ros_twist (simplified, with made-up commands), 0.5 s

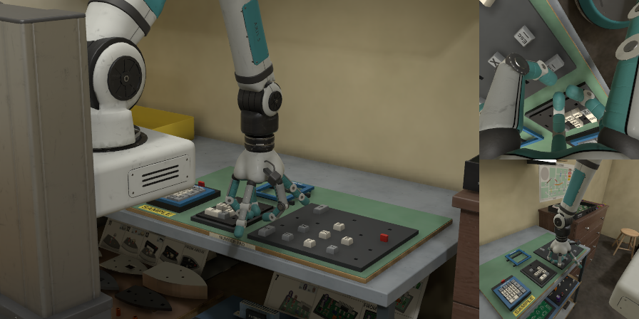R 469 37 49, 0 0 -100, -9 100 0, 20, tips 0 -18 133, 112 -36 130, 10 14 132, -11 14 133, -113 -37 129. Base. Camera -658 -990 640, 69 66 -29, 69 -72 0

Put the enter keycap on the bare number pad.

twist: {linear: {x: 0.002, y: -0.022, z: 0.022}, angular: {x: 0.00, y: 0.00, z: 0.00}}
gripper: {position: 0.020}
thumb: {thumb_x: 0.000, thumb_y: 0.000, thumb_z: 0.000}
index: {index_x: 0.000, index_y: 0.000, index_z: 0.000}
middle: {middle_x: 0.000, middle_y: 0.000, middle_z: 0.000}
ring: {ring_x: 0.000, ring_y: 0.000, ring_z: 0.000}
little: {little_x: 0.000, little_y: 0.000, little_z: 0.000}
cmd_vel: {linear: {x: 0.000, y: 0.000}, angular: {z: 0.000}}
